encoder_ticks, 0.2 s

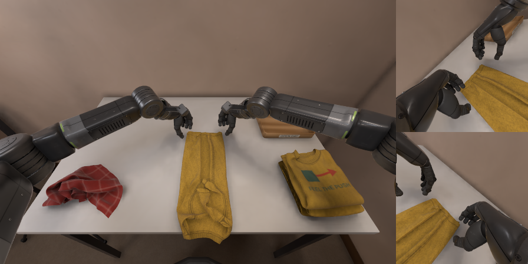R joints 88 37 -96 86 69 -45 45, 598 -108 868, -5 18 -98, 96 29 0, 40, tips 15 19 124, 21 74 126, 3 74 125, -13 75 122, -27 77 109. L joints 76 32 -76 88 64 -56 36, 573 50 878, -8 -18 -98, -90 43 0, 40, tips 15 -19 125, 21 -75 126, 4 -75 125, -13 -75 121, -27 -77 109. Torso joints 259. Base. Head 0 42. Camera 112 0 1349, 69 0 -72, 0 -100 0
3054,2465,960,3029,2833,1536,2559,40,15,19,124,21,74,126,3,74,125,-13,75,122,-27,77,109,2917,2407,1179,3051,2778,1409,2452,40,15,-19,125,21,-75,126,4,-75,125,-13,-75,121,-27,-77,109,259,0,0,2048,2048,2525

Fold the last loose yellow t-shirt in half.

3036,2435,956,2989,2809,1549,2591,40,15,19,125,21,74,126,4,74,125,-12,75,122,-27,77,109,2907,2355,1176,2969,2738,1422,2487,40,15,-19,125,21,-75,126,4,-75,125,-13,-74,122,-27,-77,109,258,0,0,2048,2046,2525
